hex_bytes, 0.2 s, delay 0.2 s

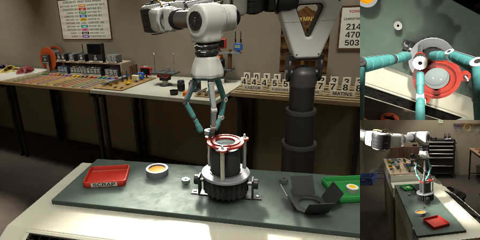R 63 324 868, 0 100 0, 93 0 -36, 32, tips 0 -23 199, 20 11 199, -19 12 200. Base. Camera 1364, -2 32 95, 100 5 0

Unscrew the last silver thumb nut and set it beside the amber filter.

80A7FA7FA7FF7FFD57D0F800800800800800800800800800800800800
